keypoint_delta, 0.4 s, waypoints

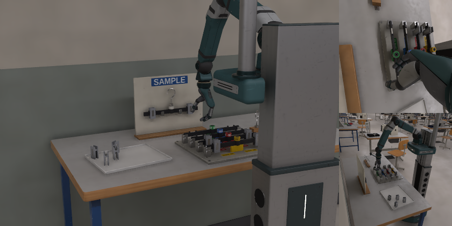R 130 461 1916, -55 80 25, 73 60 -33, 44, tips 15 17 125, 21 76 126, 4 76 125. Base. Camera 593, 0 23 97, 100 1 0

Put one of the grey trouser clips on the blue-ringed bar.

R499500500497497502503503499t500500500 B528503626
